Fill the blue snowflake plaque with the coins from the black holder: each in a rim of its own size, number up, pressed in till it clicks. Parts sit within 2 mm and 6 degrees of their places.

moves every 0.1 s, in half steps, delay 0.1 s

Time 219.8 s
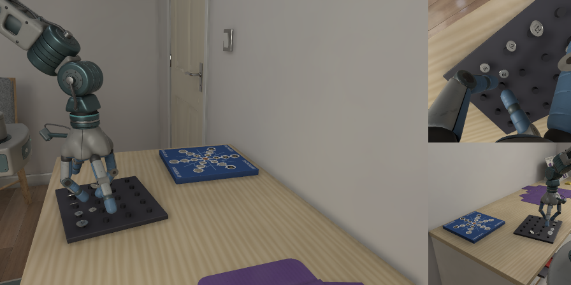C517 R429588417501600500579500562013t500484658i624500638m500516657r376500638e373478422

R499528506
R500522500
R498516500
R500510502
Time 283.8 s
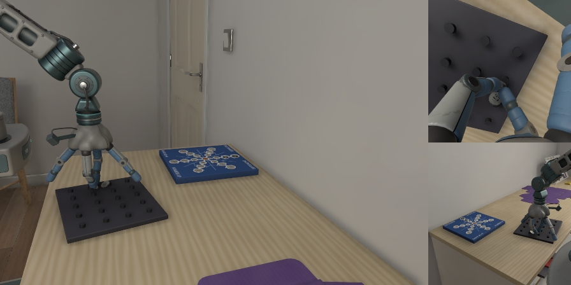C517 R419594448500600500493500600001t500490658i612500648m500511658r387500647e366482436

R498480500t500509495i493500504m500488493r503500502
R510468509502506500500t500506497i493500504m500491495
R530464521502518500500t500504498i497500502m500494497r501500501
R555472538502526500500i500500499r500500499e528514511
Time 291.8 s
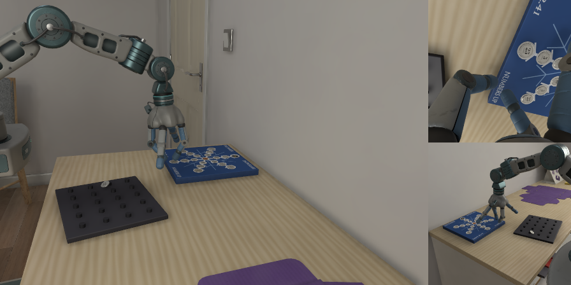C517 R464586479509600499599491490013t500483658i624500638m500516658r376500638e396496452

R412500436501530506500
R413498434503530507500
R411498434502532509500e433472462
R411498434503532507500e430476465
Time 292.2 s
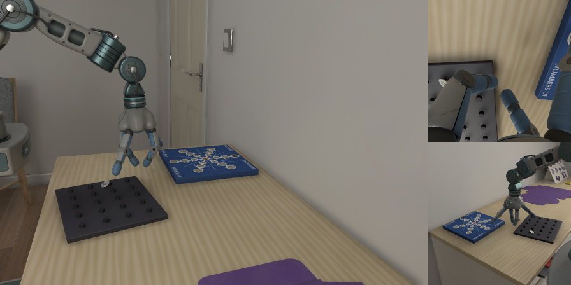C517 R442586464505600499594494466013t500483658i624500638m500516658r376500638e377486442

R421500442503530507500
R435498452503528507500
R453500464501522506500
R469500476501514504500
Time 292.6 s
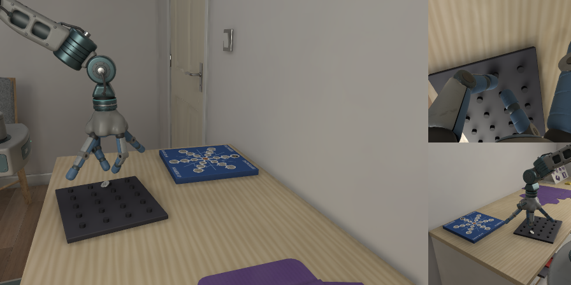C517 R427586453502600500585498448013t500483658i624500638m500516658r376500638e368482437

R482500488500508502500
hold
hold
R510514509500508500500
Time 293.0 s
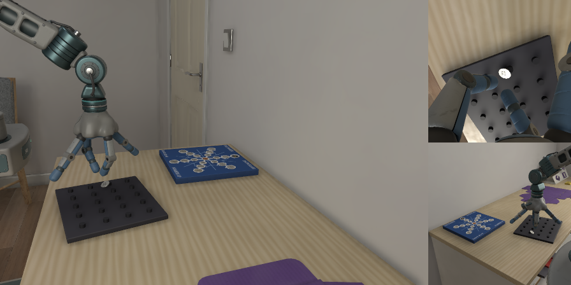C517 R423586450500600499581499442013t500483658i624500638m500516658r376500638e364481436

R517526514500516500500
R512530511500514500500
R503526503
R500522500
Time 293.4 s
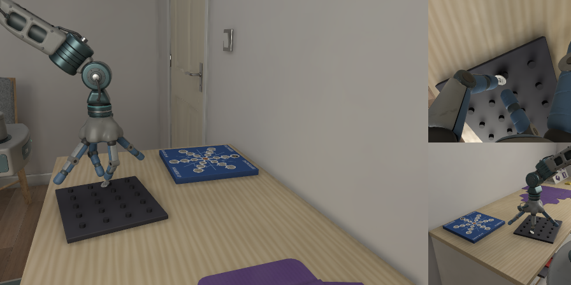C517 R425591452500600499576499435013t500483658i624500638m500516658r376500638e369483437

R500516500
R502510500
R500506500
hold
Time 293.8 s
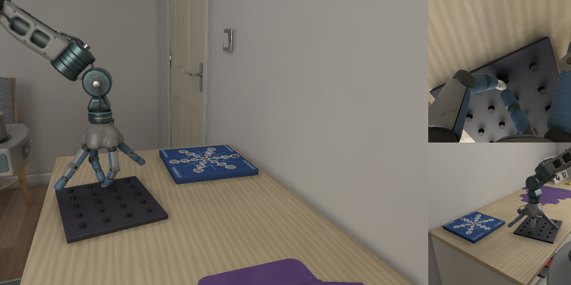C517 R425594452500600499576499435013t500483658i624500638m500516658r376500638e370484437

hold
hold
Rt500505500m500495500
hold
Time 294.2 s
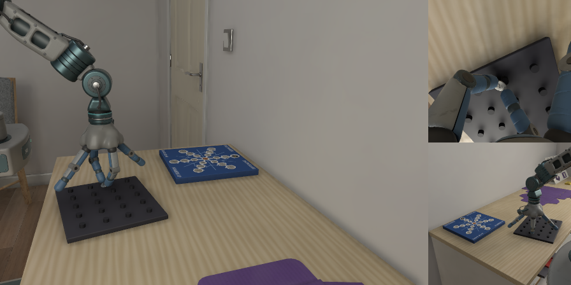C517 R425594452500600499576499435013t500483658i624500638m500516658r376500638e370484438

Rt500506500m500495500
Rt500506499m500494499
Rt500501499m500494499
Rt500502499m500496499
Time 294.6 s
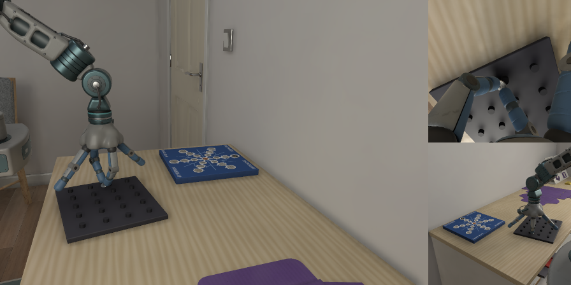C517 R425594452500600499576499435004t500488658i624500638m500512658r376500638e370484437

Rt500505497i499500500m500494496r501500501
Rt500509496i497500503m500490494r504500503
Rt500511495i493500506m500487492r507500506
Rt500510495
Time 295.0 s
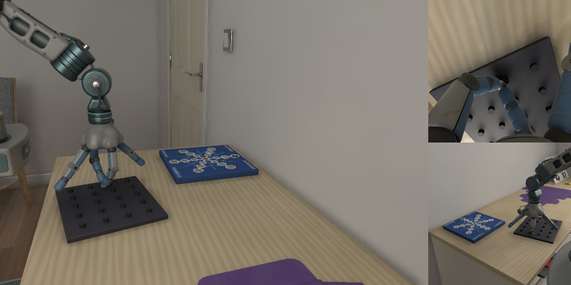C517 R425594452500600499576499435004t500488658i623500639m500511658r377500639e370484437

Ri493500505r507500505
Ri493500505r507500505
Ri493500505r507500505
Ri493500505r507500505
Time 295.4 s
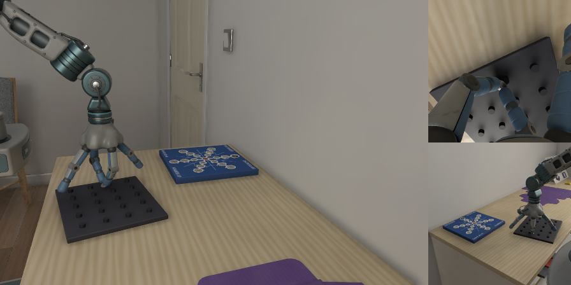C517 R425594452500600499576499435004t500489658i615500645m500512658r385500646e370484437

Ri493500505r507500505
R502494500i493500504r507500504
R502480500i493500504r507500504
R510468509500494500500t500509496i494500503m500488494r506500503
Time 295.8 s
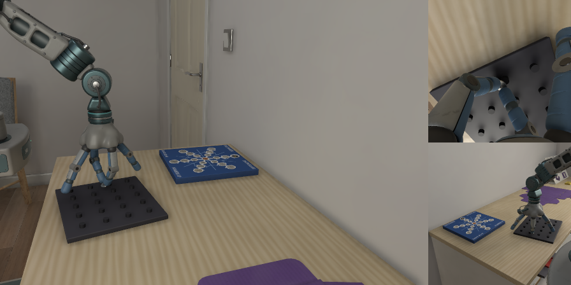C517 R425594452500600499576499435004t500489658i607500651m500512658r393500651e370484437

R530464521499486498500t500506497i495500503m500492496r506500503
R554474540497480495500t500505497i499500500m500493496r501500500e524510518
R575488555495478495500i503500498r497500498e546524529
R586498561495476495500i505500497m500492496r494500497e564530536
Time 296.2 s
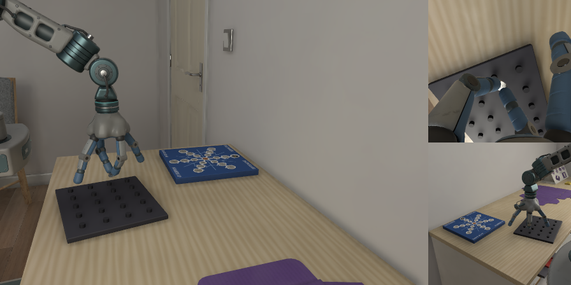C517 R431587456502600499581497442004t500489658i601500654m500512658r400500654e371484439

R592500565496476493500t500506497i504500498m500490495r496500498e568536541
R592500565496478493500t500507497i500500501m500489494r500500501
R592502565497478493500i496500502m500488494r504500502
R594502565498478491500t500508496m500486493r505500503
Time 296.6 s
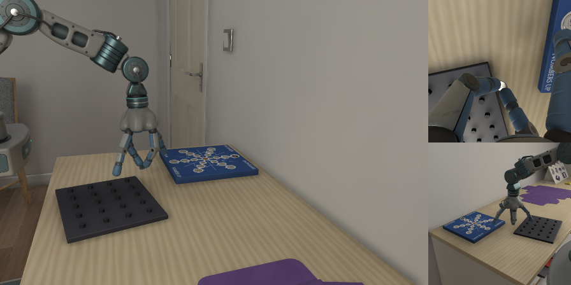C517 R453586471507600496591492459004t500489658i605500652m500512658r395500652e390493449

R592502565498478491500t500509495i498500501m500485492r503500501
R589500566498478491500i496500502r504500502
R592500565498478491500e561540547
R592500565498478491500r503500501e564546552
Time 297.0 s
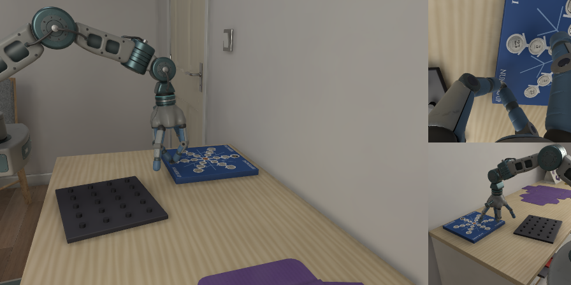C517 R470587483511599496595488472004t500489658i601500654m500512658r399500654e401498457

R592500563500478492500
R592502565500478492500
R592502563500478490500
R592500565500478490500
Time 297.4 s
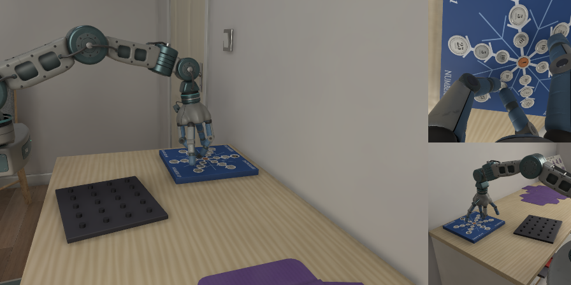C517 R490587497516599498598484488004t500489658i598500656m500512658r402500655e416508468

R594500563500478490500
R587502560500478490500e557550565
R572502550500480492500e544548558
R555498536500482492500
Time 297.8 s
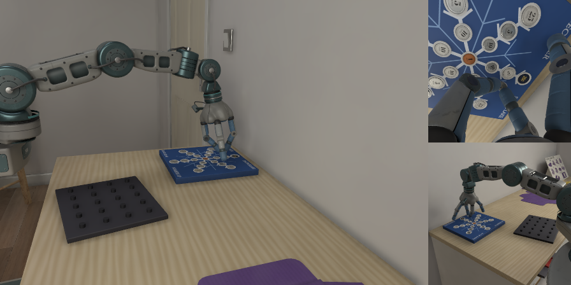C517 R511587512522598502597478506004t500489658i598500656m500512658r402500655e431520485

R540498524499488494500
R524500512501494494500
R509500504501498496500t500508496i499500500m500487493
R502498499t500505497i500500499m500491495r499500500
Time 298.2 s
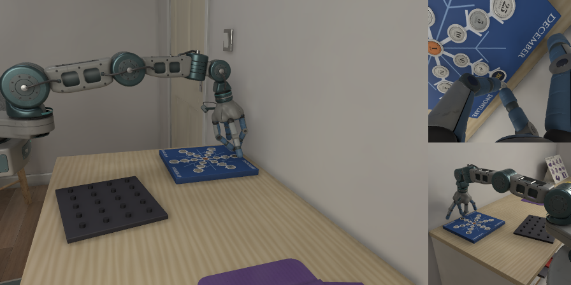C517 R518587517525597503596475514004t500489658i598500656m500512658r402500655e434523489

Rt500504498i504500498m500492496r495500498
Ri507500496r493500497
R500506500i508500496r493500496
R498516500i507500497r494500497
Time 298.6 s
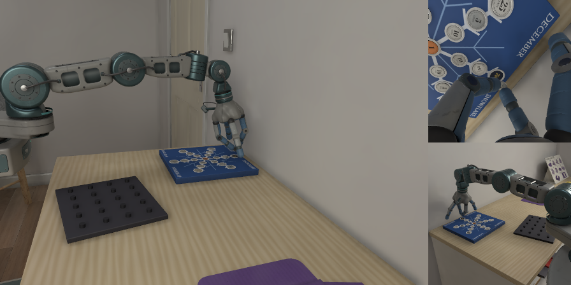C517 R518587517526597504596474514004t500489657i601500654m500512658r399500654e434523489

R498522500
R498518500
R500512500i502500498r498500499
R500510500i504500497
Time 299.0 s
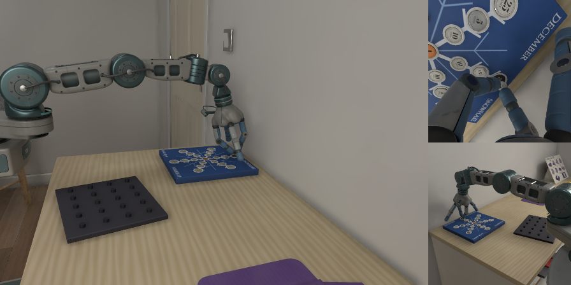C517 R518591516526597504596474514004t500489658i608500651m500512658r393500651e434524489

R500508500
R500506500i499500500r499500499
R500504500
hold
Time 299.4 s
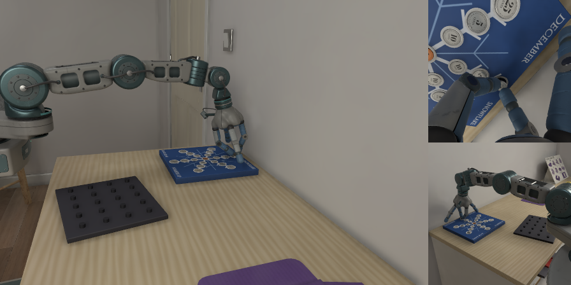C517 R518592517526597504596474514004t500489658i611500649m500512658r391500650e434525489

hold
hold
Rt500504498i502500499m500493496r499500499
Rt500500499i507500495m500497498r493500495
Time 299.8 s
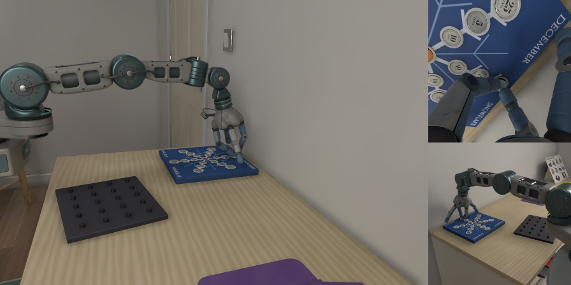C517 R518593517526597504596474514004t500489658i608500650m500512658r391500650e434525489

Rt500496500i511500492m500502499r488500491
Rt500495500i511500492m500503499r486500489
Ri508500494m500504500r491500492
Rt500496501i505500496r495500496
